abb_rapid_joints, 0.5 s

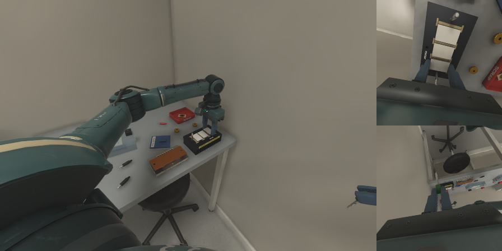R joints 112 70 -106 124 118 -49 -25, 409 -147 191, 21 67 -71, -95 32 2, 10. L joints 80 40 -77 73 81 -93 14, 563 268 59, 0 0 -100, 31 95 0, 43. Torso joints 315. Base. Head 36 37. Camera 100 51 458, 65 47 -60, 58 -81 0
T_ROB_R: MoveAbsJ [112.4,69.6,-105.5,123.5,117.6,-49.1,-25.0], vmax, fine, tool0;
T_ROB_R: g_MoveTo 10.2;
T_ROB_L: MoveAbsJ [80.0,39.7,-77.4,73.1,80.9,-93.3,14.2], vmax, fine, tool0;
T_ROB_L: g_MoveTo 42.7;
Set_torso [315.4];
Set_base [0.0,0.0,0.0];
Set_head [35.7,36.9];

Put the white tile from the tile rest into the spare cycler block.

T_ROB_R: MoveAbsJ [112.5,69.7,-105.5,123.6,117.6,-49.1,-25.0], vmax, fine, tool0;
T_ROB_R: g_MoveTo 0.4;
T_ROB_L: MoveAbsJ [79.7,39.6,-77.3,73.1,80.7,-93.2,14.2], vmax, fine, tool0;
T_ROB_L: g_MoveTo 31.8;
Set_base [0.0,-0.2,0.0];
